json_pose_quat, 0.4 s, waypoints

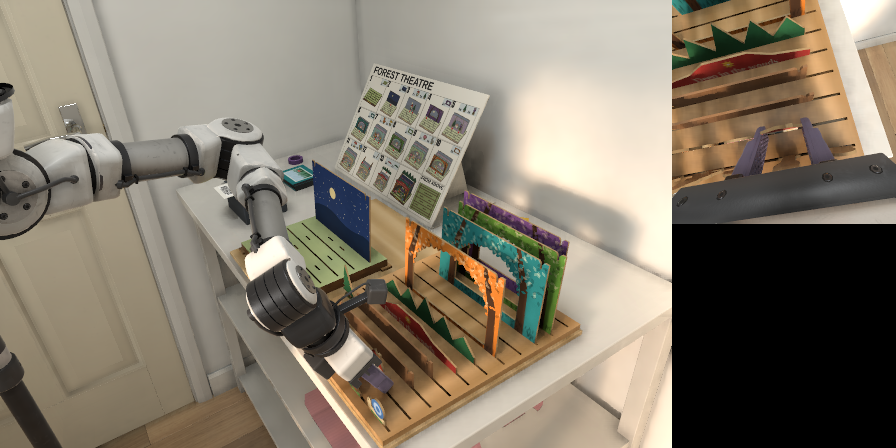R 609 -234 39, 51 0 -86, 1 -100 0, 43. Base. Camera 344 -685 591, 39 77 -50, 86 -50 -9
{"arm": {"position": [0.609, -0.234, 0.039], "rotation": [0.000, -0.964, -0.003, -0.264], "gripper": 0.043}, "base": [0.000, 0.000, 0.000]}

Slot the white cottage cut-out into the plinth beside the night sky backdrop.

{"arm": {"position": [0.609, -0.234, 0.043], "gripper": 0.000}}
